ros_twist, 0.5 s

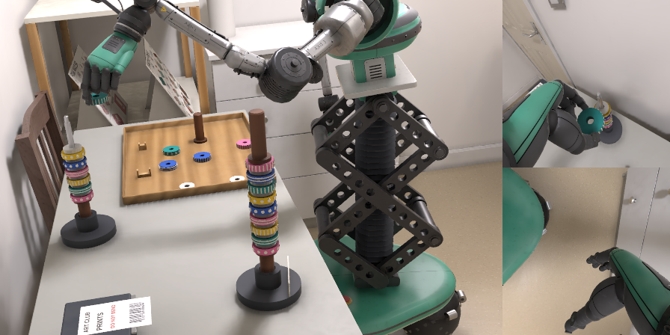R 7 -357 518, -69 16 -70, 60 -42 -69, 96, tips 15 -12 123, 21 106 124, 4 106 125, -13 107 122, -28 104 102. L 624 493 1070, 33 -14 -93, -37 -93 1, 26, tips 15 -17 124, 15 -72 125, 6 -45 65, -10 -42 57, -22 -41 52. Base. Camera 242 1763 1460, 5 -91 -41, -100 -2 -7

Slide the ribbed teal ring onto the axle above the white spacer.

right_twist: {linear: {x: 0.000, y: 0.000, z: 0.000}, angular: {x: 0.00, y: 0.00, z: 0.00}}
right_gripper: {position: 0.096}
right_thumb: {thumb_x: 0.000, thumb_y: 0.000, thumb_z: 0.000}
right_index: {index_x: 0.000, index_y: 0.000, index_z: 0.000}
right_middle: {middle_x: 0.000, middle_y: 0.000, middle_z: 0.000}
right_ring: {ring_x: 0.000, ring_y: 0.000, ring_z: 0.000}
right_little: {little_x: 0.000, little_y: 0.000, little_z: 0.000}
left_twist: {linear: {x: 0.035, y: 0.087, z: 0.002}, angular: {x: 0.00, y: 0.01, z: 0.06}}
left_gripper: {position: 0.011}
left_thumb: {thumb_x: 0.000, thumb_y: 0.000, thumb_z: 0.000}
left_index: {index_x: 0.000, index_y: 0.000, index_z: 0.000}
left_middle: {middle_x: 0.000, middle_y: 0.000, middle_z: 0.000}
left_ring: {ring_x: 0.000, ring_y: 0.000, ring_z: 0.000}
left_little: {little_x: 0.000, little_y: 0.000, little_z: 0.000}
cmd_vel: {linear: {x: 0.000, y: 0.000}, angular: {z: 0.000}}
